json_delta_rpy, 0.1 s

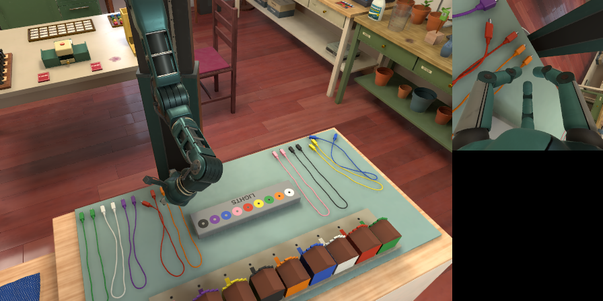R 379 81 919, -61 -28 -74, -68 67 31, 23, tips 0 -20 152, 17 10 153, -17 10 153. Base. Camera 1017 252 1708, -72 -1 -70, -2 100 0

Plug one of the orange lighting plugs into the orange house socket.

{"arm": {"position": {"x": -3.2, "y": -3.0, "z": -4.9}, "rotation": {"roll": 0.0, "pitch": 1.0, "yaw": 0.6}}}
